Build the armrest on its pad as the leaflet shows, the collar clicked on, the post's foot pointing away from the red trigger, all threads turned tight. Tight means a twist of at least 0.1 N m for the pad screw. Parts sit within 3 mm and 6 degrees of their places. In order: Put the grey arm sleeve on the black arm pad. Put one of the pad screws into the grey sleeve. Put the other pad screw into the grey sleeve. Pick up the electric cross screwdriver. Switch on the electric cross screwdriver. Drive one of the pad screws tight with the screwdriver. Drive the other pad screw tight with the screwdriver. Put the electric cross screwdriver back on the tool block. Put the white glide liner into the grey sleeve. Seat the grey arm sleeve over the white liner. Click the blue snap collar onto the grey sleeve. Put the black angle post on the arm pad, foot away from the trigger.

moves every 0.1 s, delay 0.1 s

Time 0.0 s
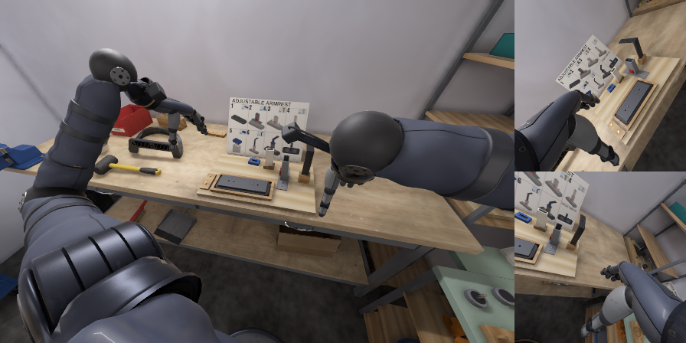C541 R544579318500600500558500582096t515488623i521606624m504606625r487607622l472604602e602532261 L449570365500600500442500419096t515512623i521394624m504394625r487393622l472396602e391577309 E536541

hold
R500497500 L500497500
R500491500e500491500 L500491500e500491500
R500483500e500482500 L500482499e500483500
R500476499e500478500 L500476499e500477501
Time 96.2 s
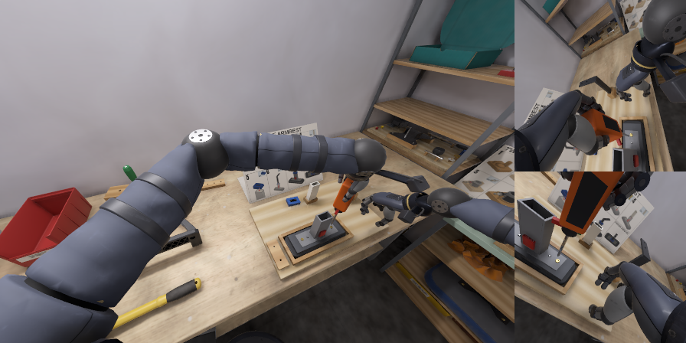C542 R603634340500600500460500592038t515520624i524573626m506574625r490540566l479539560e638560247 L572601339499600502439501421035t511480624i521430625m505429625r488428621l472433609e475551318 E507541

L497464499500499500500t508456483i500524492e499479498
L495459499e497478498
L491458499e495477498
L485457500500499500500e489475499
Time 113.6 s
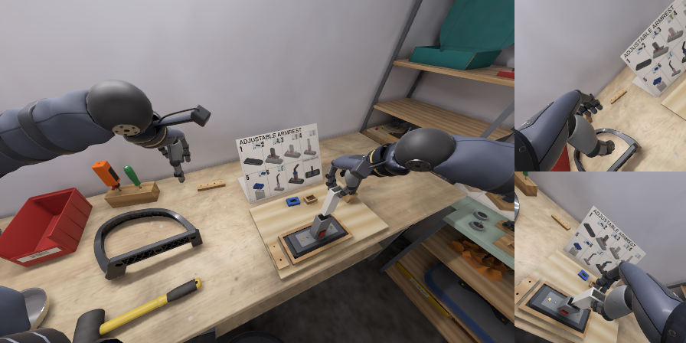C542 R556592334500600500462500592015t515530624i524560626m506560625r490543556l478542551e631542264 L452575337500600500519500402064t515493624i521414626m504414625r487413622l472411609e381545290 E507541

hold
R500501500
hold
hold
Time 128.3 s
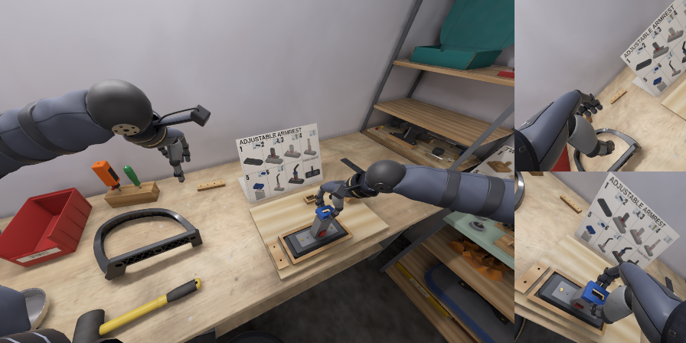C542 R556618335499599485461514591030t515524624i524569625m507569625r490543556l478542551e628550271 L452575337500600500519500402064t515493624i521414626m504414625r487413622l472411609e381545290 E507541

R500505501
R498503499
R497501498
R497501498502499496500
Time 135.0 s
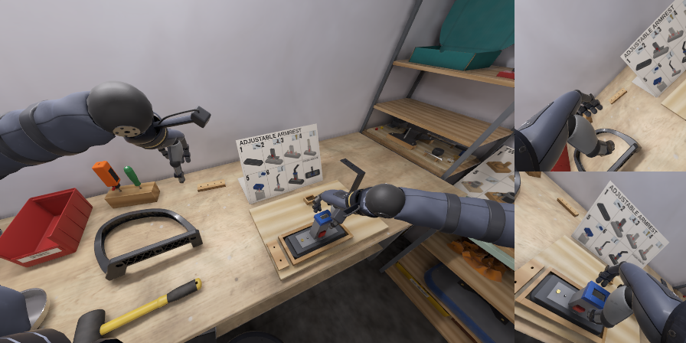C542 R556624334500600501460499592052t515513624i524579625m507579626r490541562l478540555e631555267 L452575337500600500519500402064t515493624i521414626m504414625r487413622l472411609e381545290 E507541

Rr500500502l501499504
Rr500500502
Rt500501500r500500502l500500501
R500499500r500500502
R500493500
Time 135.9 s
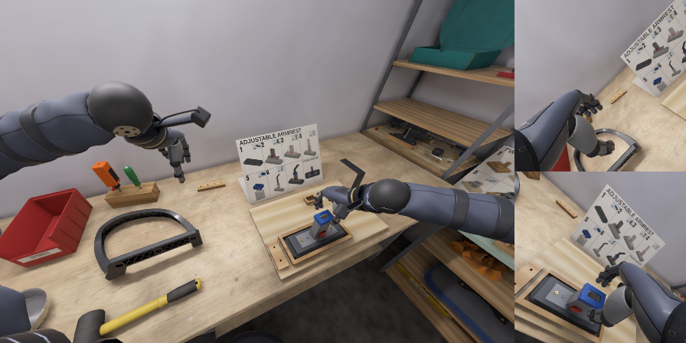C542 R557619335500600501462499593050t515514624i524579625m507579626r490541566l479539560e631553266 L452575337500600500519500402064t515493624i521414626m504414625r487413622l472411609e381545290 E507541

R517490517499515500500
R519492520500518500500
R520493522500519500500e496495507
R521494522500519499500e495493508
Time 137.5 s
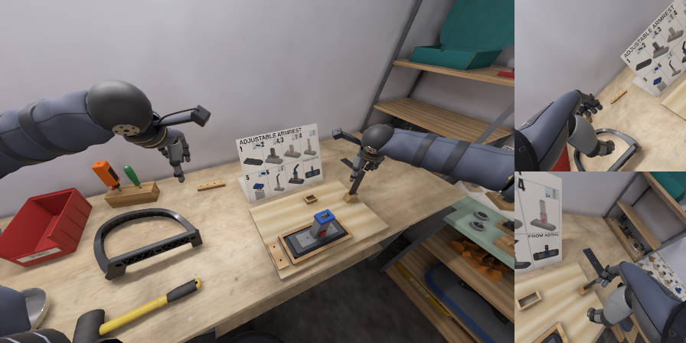C542 R592607371500600499567501574050t515514624i524579625m507579626r490541566l479539560e617548285 L452575337500600500519500402064t515493624i521414626m504414625r487413622l472411609e381545290 E507541

R520496521500519499500
R520497520500518499500
R519498520500517499500
R516501517500515500500
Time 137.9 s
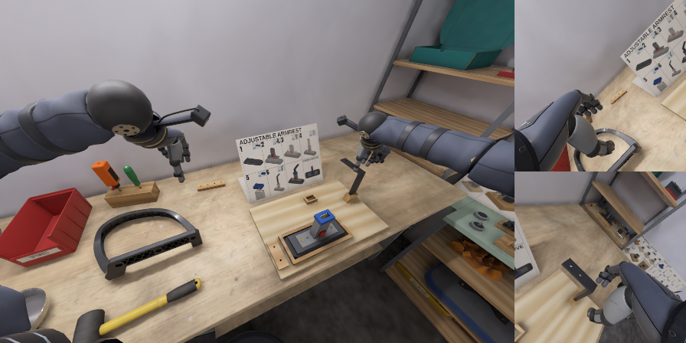C542 R601605380501600498585500552050t515514624i524579625m507579626r490541566l479539560e607549294 L452575337500600500519500402064t515493624i521414626m504414625r487413622l472411609e381545290 E507541

R512504512500511500500
R506507506501506499500
R502508502501502499500
R501506500
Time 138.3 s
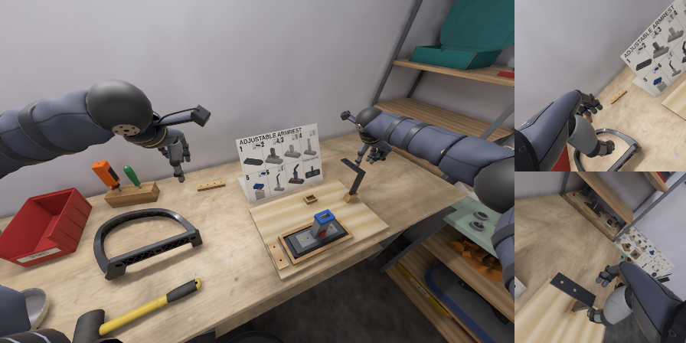C542 R605607385500600498592501540050t515514624i524579625m507579626r490541566l479539560e603551297 L452575337500600500519500402064t515493624i521414626m504414625r487413622l472411609e381545290 E507541

hold
hold
hold
R499504500499500500500
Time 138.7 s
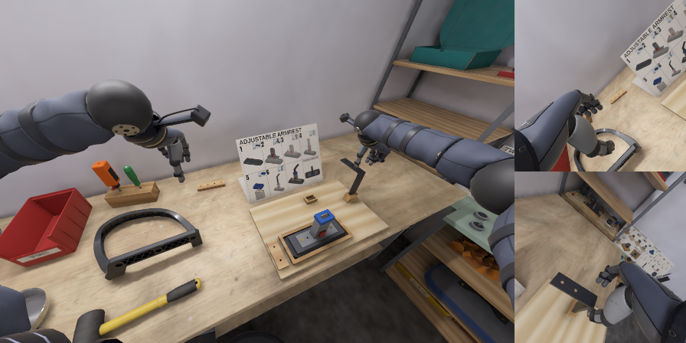C542 R605609385501600498592500540050t515514624i524579625m507579626r490541566l479539560e602552298 L452575337500600500519500402064t515493624i521414626m504414625r487413622l472411609e381545290 E507541

R499510500e496500503
R499516500499500499500e496505503
R500517501e497509502
R500516500e498507502
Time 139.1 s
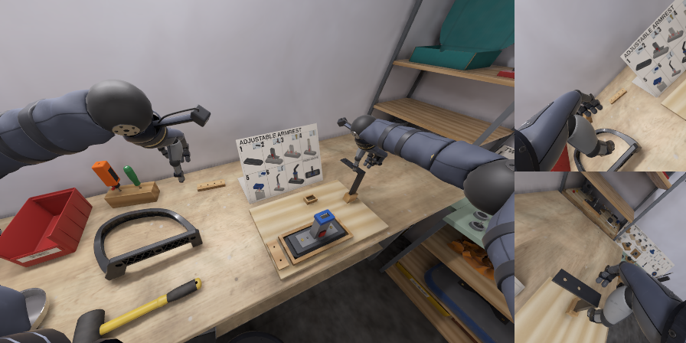C542 R605614385502600497592500539050t515514624i524579625m507579626r490541566l479539560e601553298 L452575337500600500519500402064t515493624i521414626m504414625r487413622l472411609e381545290 E507541

R500511500
R500506499
hold
hold
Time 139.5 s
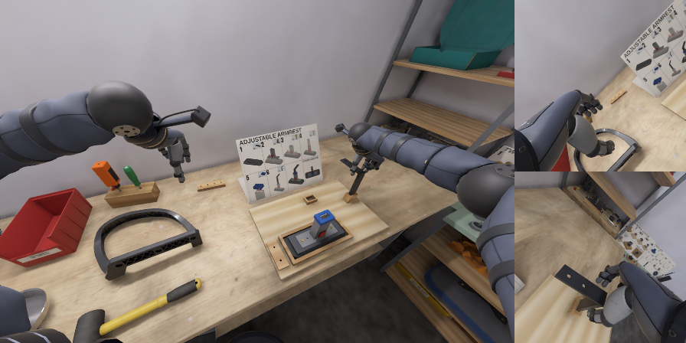C542 R605618385502600497592500540050t515514624i524579625m507579626r490541566l479539560e601556299 L452575337500600500519500402064t515493624i521414626m504414625r487413622l472411609e381545290 E507541

hold
Rt500505500i499495500m500494500
hold
Rt500505500i500495500m500494500
Rt500504500i500495500m500494500
Rt500504500i500495500m500494500
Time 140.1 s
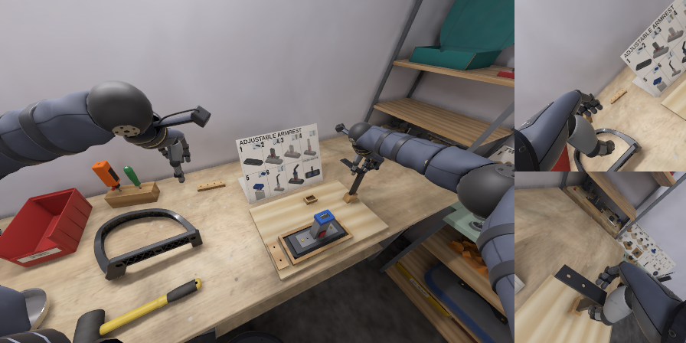C542 R605618385502600497592500540039t516519624i524574625m507573626r490541566l479539560e601556299 L452575337500600500519500402064t515493624i521414626m504414625r487413622l472411609e381545290 E507541

Rt499504500i500495500m500494500
Rt499504500i500495500m500494500
Rt500504500i500495500m500499499
R500500500t501500500i500495500
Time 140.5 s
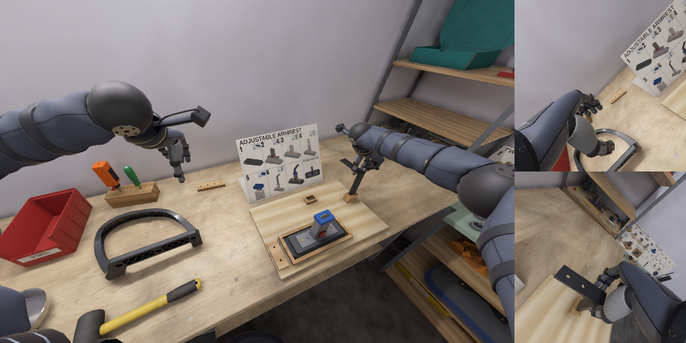C542 R605618385502600497592500540028t515523625i524567625m507566626r490541566l479539560e601556299 L452575337500600500519500402064t515493624i521414626m504414625r487413622l472411609e381545290 E507541

Rt500501500i500499500m500498499
Rt501512497i499495498m499493498r500500499l500500499
Rt502523494i499491497m499488497r500500497l501500497
Rt503530490i498487496m499486495
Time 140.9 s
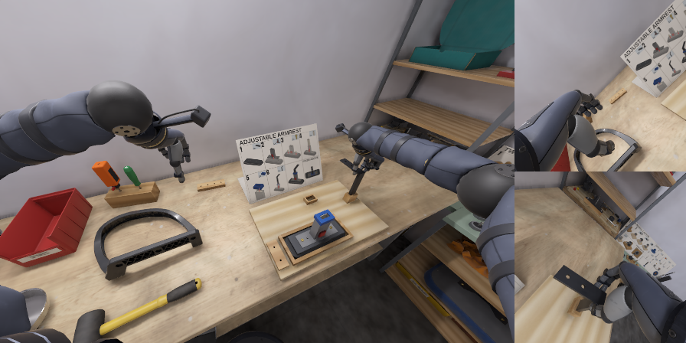C542 R605618385502600497592500540025t515525624i524565625m506565625r490541565l479539558e601556299 L452575337500600500519500402064t515493624i521414626m504414625r487413622l472411609e381545290 E507541

Rt502528490r500500497l501501497
Ri498486496m500485494r500500497l501500497
Rr500500497l500500498
R500496500r500500497l500500498
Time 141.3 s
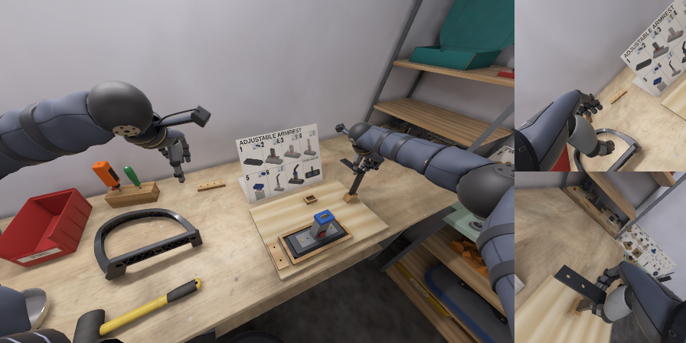C542 R605618385502600497592500540024t515526624i523565625m507565625r490541561l479539555e601556299 L452575337500600500519500402064t515493624i521414626m504414625r487413622l472411609e381545290 E507541

R500490500
R500482500r500501497l500501498
R499476499
R499474499
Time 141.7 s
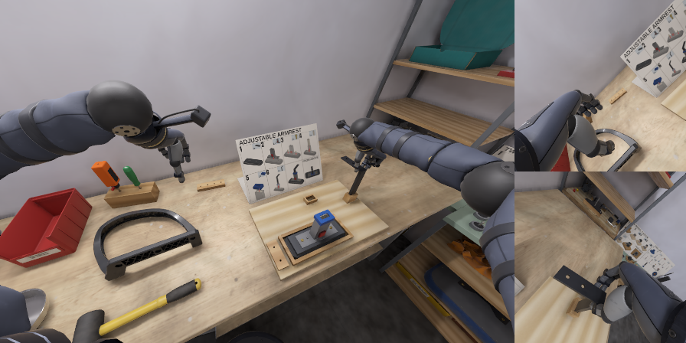C542 R605613385502600497592500539024t515526624i523565625m507565625r490541558l479540553e601553298 L452575337500600500519500402064t515493624i521414626m504414625r487413622l472411609e381545290 E507541

R499474499r499501498l500501499
R496476496
R489478489
R481477481
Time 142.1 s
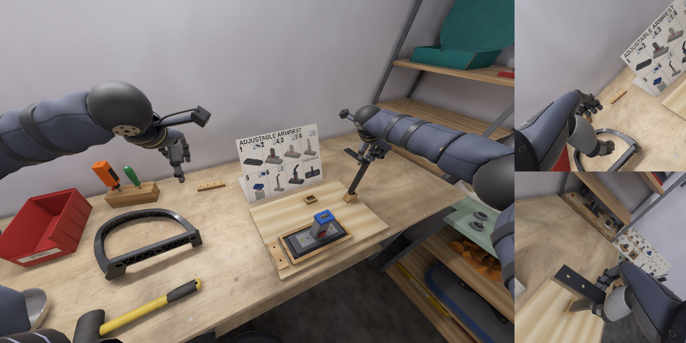C542 R604604384502600497592500540024t515526624i524565625m507565626r490542556l478541551e602550297 L452575337500600500519500402064t515493624i521414626m504414625r487413622l472411609e381545290 E507541

R474477474e511483489
R469477469500500501500e511482488
R465477466500500501500e510484488
R463476465500500501500e506484491
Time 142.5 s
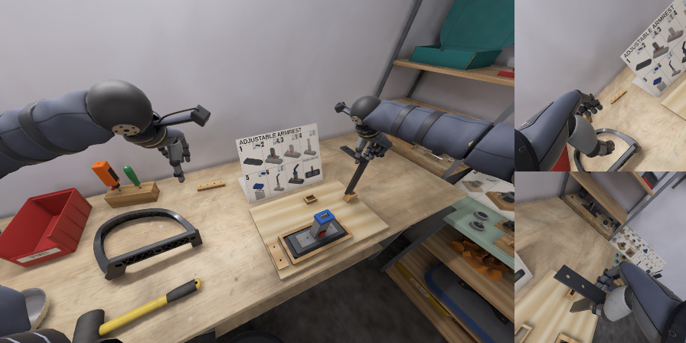C542 R590593371501600498592500540024t515526624i524565625m507565626r490542556l478541551e608541292 L452575337500600500519500402064t515493624i521414626m504414625r487413622l472411609e381545290 E507541

R462477464500500501500m498484493r500501499l500501499
R462477465
R463477465500500501500e495475495
R462476464e489462493
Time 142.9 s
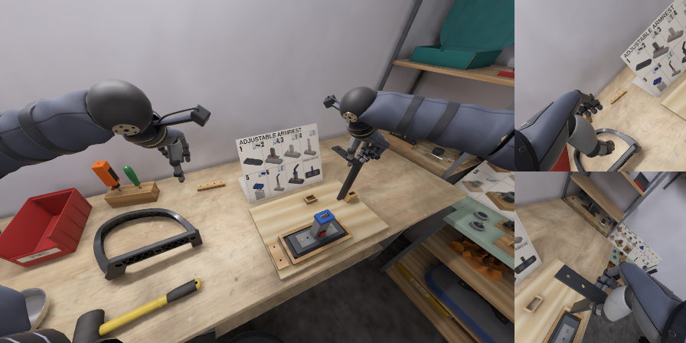C542 R574584355500600499592500540024t515526624i523565625m506565626r490543556l478542551e608533288 L452575337500600500519500402064t515493624i521414626m504414625r487413622l472411609e381545290 E507541

R462477464e484457491
R465480466e481459491
R469484470500500500500e481462490
R476491477e484473493
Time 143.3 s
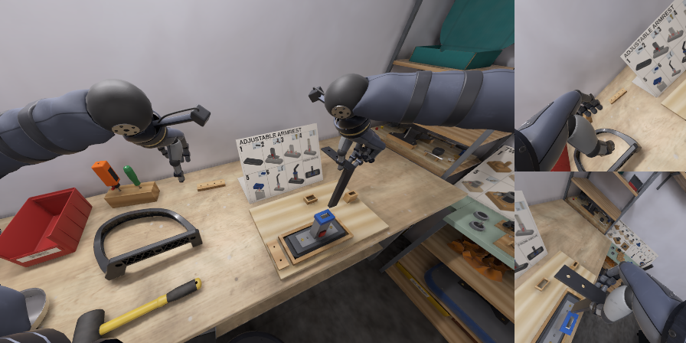C542 R559575341501600500592499540024t515526624i523565625m506565626r490543556l478542550e601516285 L452575337500600500519500402064t515493624i521414626m504414625r487413622l472411609e381545290 E507541

R486499486e491488498
R494503494499500501500e496498501
R498504499e499501501
R500503500e500501501
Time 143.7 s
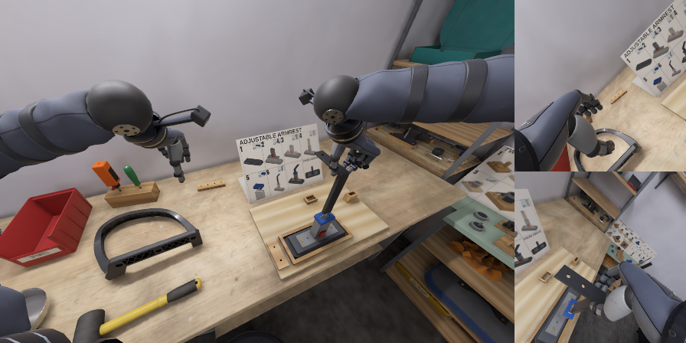C542 R555576337500600500592500540024t515526624i523565625m506565626r490543556l478542550e599513284 L452575337500600500519500402064t515493624i521414626m504414625r487413622l472411609e381545290 E507541

R500502499
R499502499
R499503499
R500502500
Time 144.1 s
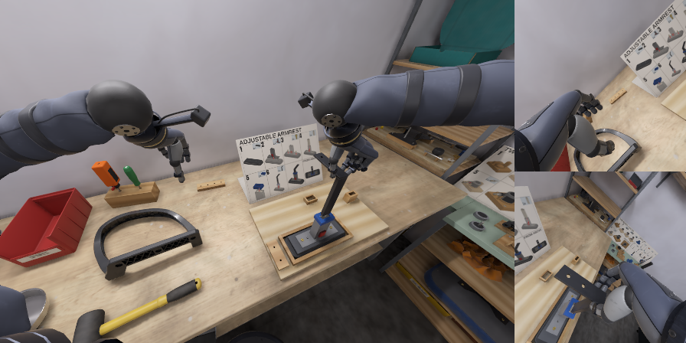C542 R555578337500600500592500540024t515526624i523565625m506565626r490543556l478542550e599514285 L452575337500600500519500402064t515493624i521414626m504414625r487413622l472411609e381545290 E507541

R500502500
R500501500
R500500499
hold
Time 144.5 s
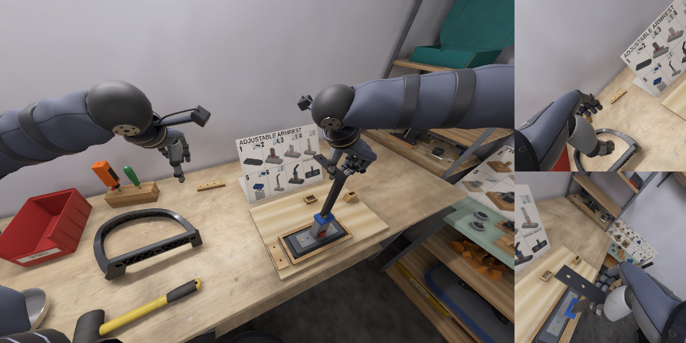C542 R555579337500600500592500540024t515526624i523565625m506565626r490543556l478542550e599514285 L452575337500600500519500402064t515493624i521414626m504414625r487413622l472411609e381545290 E507541

hold
hold
R500500499
R501500499501500499500
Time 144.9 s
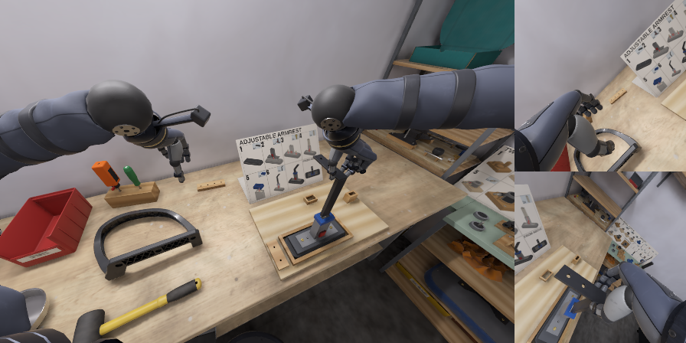C542 R555579337500600500592500540024t515526624i523565625m506565626r490543556l478542550e599514285 L452575337500600500519500402064t515493624i521414626m504414625r487413622l472411609e381545290 E507541

R501500498501500498500
R500500498t501527491m500484492
hold
hold
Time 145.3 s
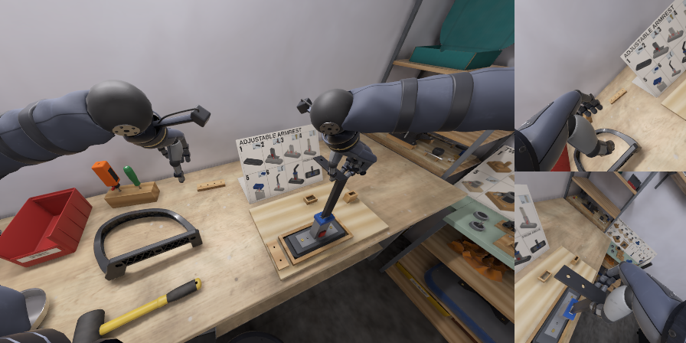C542 R556580336502600500592498540024t515526624i523565625m506565625r490543556l478542550e599514285 L452575337500600500519500402064t515493624i521414626m504414625r487413622l472411609e381545290 E507541

R500499500
hold
R500499499
hold
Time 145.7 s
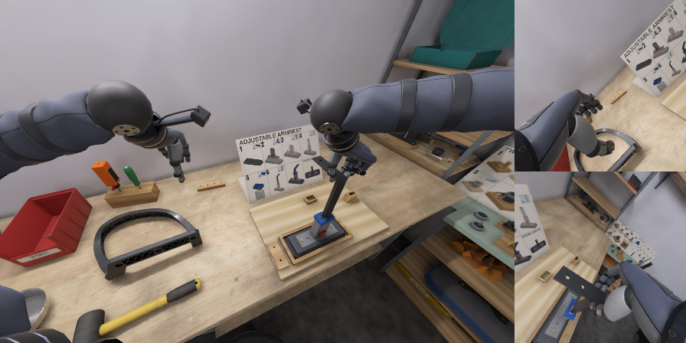C542 R556580336502600500592498540024t514525624i523564625m507565625r490543556l478542550e599514285 L452575337500600500519500402064t515493624i521414626m504414625r487413622l472411609e381545290 E507541

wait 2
R499498500
R498497500
R498497500
R499498500
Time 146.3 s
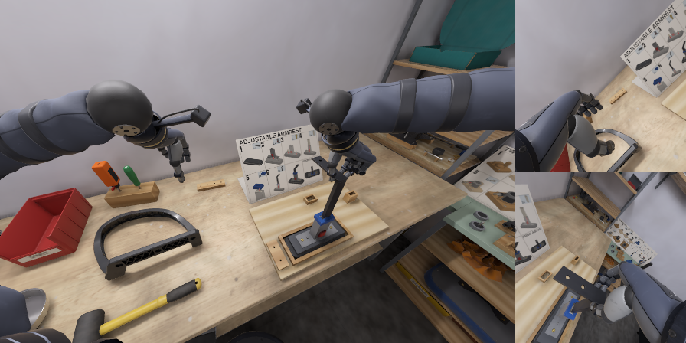C542 R555580336502600500592498540024t514525624i523564625m507565625r490543556l478542550e598514286 L452575337500600500519500402064t515493624i521414626m504414625r487413622l472411609e381545290 E507541

hold
hold
R500499499
hold
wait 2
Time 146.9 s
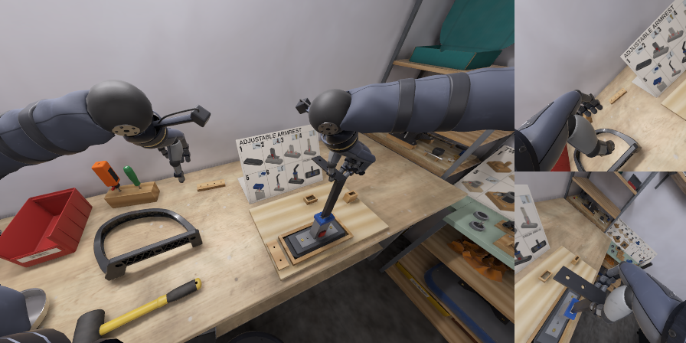C542 R555580336502600500592498540024t514525624i523564625m507565625r490543556l478542550e598514286 L452575337500600500519500402064t515493624i521414626m504414625r487413622l472411609e381545290 E507541

R500500500t503528491i499488496
hold
R500501500
R500501500
